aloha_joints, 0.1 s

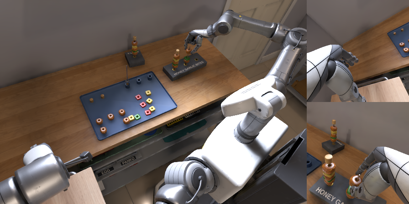R joints 51 100 -46 106 -78 47 -147, 564 -370 150, 2 34 -94, 100 -6 0, 16, tips 15 28 134, 17 74 135, 7 48 71, -11 45 64. L joints 124 128 -86 108 -75 90 -172, 359 504 324, 0 0 -100, -100 0 0, 104, tips 9 10 133, 25 -112 135, 6 -113 135, -11 -113 131. Torso joints 555. Camera 33 485 967, 39 -45 -80, -69 -72 6
[2.157, 2.240, -1.499, 1.890, -1.306, 1.570, -3.007, 1.00, 0.009, 0.010, 0.133, 0.025, -0.112, 0.135, 0.006, -0.113, 0.135, -0.011, -0.113, 0.131, 0.885, 1.746, -0.811, 1.856, -1.367, 0.828, -2.570, 0.16, 0.015, 0.028, 0.134, 0.017, 0.074, 0.135, 0.007, 0.048, 0.071, -0.011, 0.045, 0.064, 0.555]

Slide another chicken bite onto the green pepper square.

[2.157, 2.240, -1.499, 1.891, -1.306, 1.570, -3.008, 1.00, 0.009, 0.010, 0.133, 0.025, -0.112, 0.135, 0.006, -0.113, 0.135, -0.011, -0.113, 0.131, 0.844, 1.736, -0.829, 1.870, -1.404, 0.771, -2.559, 0.01, 0.015, 0.033, 0.133, 0.017, 0.069, 0.134, 0.007, 0.048, 0.071, -0.011, 0.045, 0.064, 0.555]
